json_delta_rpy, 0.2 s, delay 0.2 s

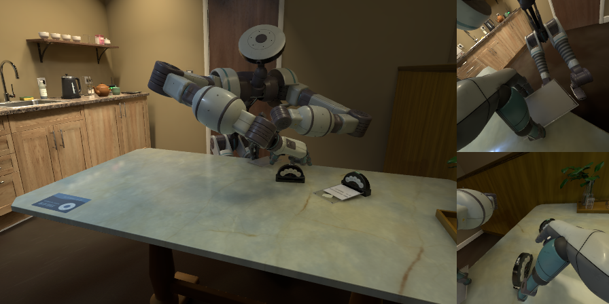R 693 -162 102, -56 37 -74, 55 83 0, 85, tips 21 -14 152, 22 129 153, 8 55 93. L 387 -96 20, 0 -1 -100, 97 24 0, 91, tips 22 -2 153, 29 -114 155, 6 -115 155. Camera 1542 -823 447, -87 40 -28, 42 91 0

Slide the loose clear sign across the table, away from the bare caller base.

{"right": {"position": {"x": 0.0, "y": 0.1, "z": 0.0}}, "left": {"rotation": {"roll": 0.1, "pitch": 0.2, "yaw": -0.2}, "grip": 0.76}}
